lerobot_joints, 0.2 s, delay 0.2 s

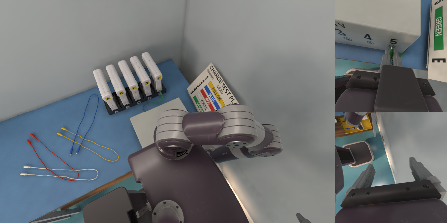R joints 14 -17 5 145 37 37 51, 302 -168 452, 32 29 -90, 95 -11 30, 94. L joints -30 70 47 89 96 -41 34, 222 261 49, -1 75 -66, 100 0 -2, 10. Torso joints 859. Base. Head 63 63. Camera -31 55 935, 21 41 -89, 89 -45 0
{"right_j1.pos": 14.4, "right_j2.pos": -16.7, "right_j3.pos": 5.4, "right_j4.pos": 145.4, "right_j5.pos": 37.2, "right_j6.pos": 37.0, "right_j7.pos": 50.7, "right_grip.pos": 100, "left_j1.pos": -30.1, "left_j2.pos": 69.6, "left_j3.pos": 47.5, "left_j4.pos": 88.6, "left_j5.pos": 95.5, "left_j6.pos": -40.7, "left_j7.pos": 33.6, "left_grip.pos": 11, "t1.pos": 858.8, "forward.pos": 0.0, "left.pos": 0.0, "turn_left.pos": 0.0, "pan.pos": 63.0, "tilt.pos": 62.9}

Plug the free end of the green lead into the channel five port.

{"right_j1.pos": 14.1, "right_j2.pos": -16.7, "right_j3.pos": 5.4, "right_j4.pos": 145.4, "right_j5.pos": 37.1, "right_j6.pos": 36.9, "right_j7.pos": 51.0, "right_grip.pos": 100, "left_j1.pos": -29.1, "left_j2.pos": 68.8, "left_j3.pos": 48.1, "left_j4.pos": 89.1, "left_j5.pos": 94.1, "left_j6.pos": -41.5, "left_j7.pos": 34.2, "left_grip.pos": 0, "t1.pos": 859.0, "forward.pos": 0.0, "left.pos": 0.1, "turn_left.pos": 0.0, "pan.pos": 63.0, "tilt.pos": 62.9}
